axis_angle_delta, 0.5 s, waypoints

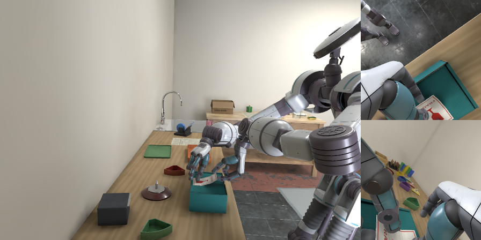R 706 122 120, 25 34 -91, 53 74 42, 30, tips 20 24 153, 22 94 155, 8 54 93. L 601 109 128, 85 -12 -51, 50 -7 86, 5, tips 21 -40 153, 24 -76 154, 9 -54 93. Base. Camera 829 1202 598, -5 -98 -20, -100 4 3

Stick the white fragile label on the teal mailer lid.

right position: -1.3 0.1 0.4; rotation: -0.16 -0.61 0.78 0.9; gripper: 3.8; thumb: -0.3 -0.8 0.0; index: 0.0 0.0 0.0; middle: 0.0 0.0 -0.1
left position: -2.1 0.0 0.5; rotation: -0.02 0.24 0.97 0.5; gripper: 0.7; thumb: 0.1 0.0 -0.1; index: -0.1 -0.2 0.1; middle: 0.0 0.0 0.0
base: 0.0 0.0 0.0
